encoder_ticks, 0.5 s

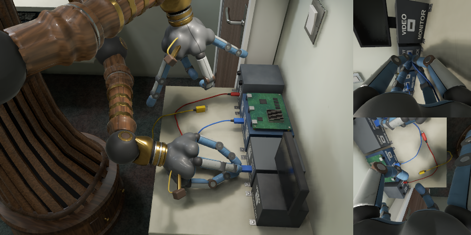R joints 30 88 -91 109 72 -84 -54, 686 -19 177, 28 5 -96, -67 73 -15, 31, tips 0 -26 163, 144 0 160, 0 25 163, -144 0 160. L joints -21 39 -47 65 -47 -80 134, 822 -171 46, 92 29 -26, 6 -77 -63, 1, tips 0 9 180, 11 0 180, 0 -11 181, -11 0 181. Torso joints 337. Camera 834 -668 679, -23 69 -69, 95 31 0
2389,3050,1013,3286,2872,1096,1434,31,0,-26,163,144,0,160,0,25,163,-144,0,160,1813,2488,1516,2782,1514,1134,3567,1,0,9,180,11,0,180,0,-11,181,-11,0,181,337

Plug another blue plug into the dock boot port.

2392,3051,1014,3294,2872,1094,1439,31,0,-26,163,146,0,158,0,25,163,-147,0,157,1811,2479,1522,2805,1515,1120,3553,0,0,-3,172,-9,0,169,0,10,169,9,0,169,336
